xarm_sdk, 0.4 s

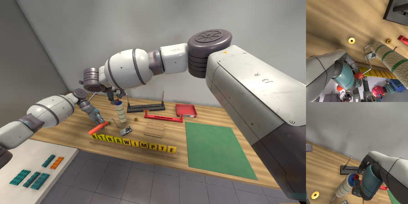R 766 146 1040, 9 -1 -100, 85 -51 8, 10, tips 24 36 134, 26 80 135, 9 54 92. L 683 258 926, -75 -66 -6, -5 -3 100, 21, tips 21 -36 153, 29 -77 154, 7 -78 154. Base. Camera 204 -11 1450, 78 -10 -62, -13 -99 0
right.set_servo_cartesian([765.6, 146.0, 1039.9, 175.6, -2.2, 59.2])
right.set_gripper_position(74)
right.move_thumb(24.0, 36.4, 133.6)
right.move_index(25.9, 80.1, 135.1)
right.move_middle(8.7, 54.4, 92.5)
left.set_servo_cartesian([682.6, 258.1, 925.7, 93.5, -0.5, -48.7])
left.set_gripper_position(148)
left.move_thumb(21.4, -36.5, 153.1)
left.move_index(29.3, -77.2, 154.4)
left.move_middle(6.7, -78.0, 154.5)
base.move(0.0, 0.0, 0.0)

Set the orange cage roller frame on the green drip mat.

right.set_servo_cartesian([766.8, 144.3, 1056.0, 175.6, -2.3, 59.2])
right.set_gripper_position(73)
right.move_thumb(24.1, 36.6, 133.6)
right.move_index(25.9, 80.5, 135.0)
right.move_middle(8.7, 54.4, 92.2)
left.set_servo_cartesian([682.3, 258.1, 926.4, 93.5, -0.4, -48.7])
left.set_gripper_position(40)
left.move_thumb(27.4, -68.5, 141.1)
left.move_index(29.0, -56.8, 147.1)
left.move_middle(6.3, -67.3, 150.0)
base.move(-0.1, -0.1, 0.0)
